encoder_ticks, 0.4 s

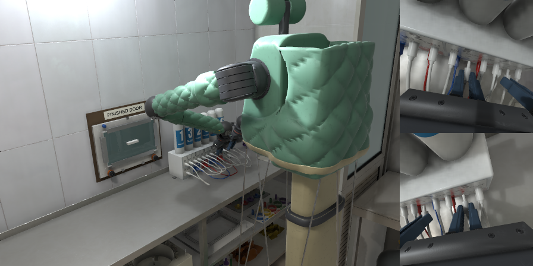R joints 80 58 -122 109 -137 35 -104, 701 -319 105, 39 19 -90, 8 -98 -18, 12. L joints 74 7 -114 94 -139 63 -66, 687 -209 106, 42 -12 -90, 8 -98 17, 12. Torso joints 926. Base. Camera -763 1078 880, 75 -59 -31, -63 -78 -4
2956,2703,663,3286,486,2447,861,12,2888,2128,754,3113,470,2770,1292,12,926,0,0,2048

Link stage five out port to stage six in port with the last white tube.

2963,2687,662,3261,516,2438,841,0,2892,2129,757,3087,490,2751,1265,0,926,0,0,2048
